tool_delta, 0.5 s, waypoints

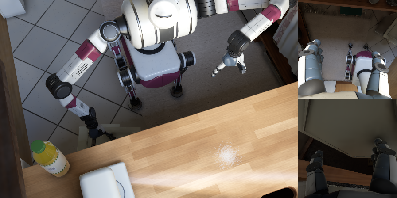R -306 1879 600, 30 79 -53, 65 24 72, 126, tips 0 -76 145, 23 74 147, 0 74 147, -23 74 146. L 348 1408 825, 0 100 0, -95 0 -32, 126, tips 0 76 145, 23 -74 147, 0 -74 147, -23 -74 147. Camera 2240, -2 90 43, 100 2 0

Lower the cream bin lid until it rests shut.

R508505505501502499500t500500500i500500500m500501500r500500500 L500500500
